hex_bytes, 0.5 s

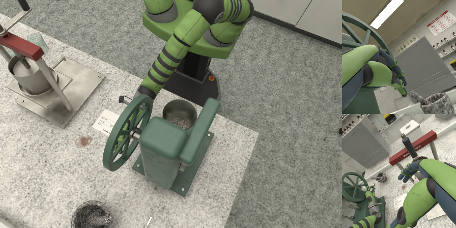R -300 527 758, 65 49 -58, -74 21 -64, 118, tips 15 -28 141, 23 110 144, 6 110 144. L -136 796 277, -25 39 -88, 10 92 38, 5, tips 14 -29 146, 23 -47 143, 6 -51 144. Camera 989, 4 89 46, 100 -5 0

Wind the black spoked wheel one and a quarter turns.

80180580380080080000080080080080080080080080080084778B943800800800F758087F48037FF7F2809800800800
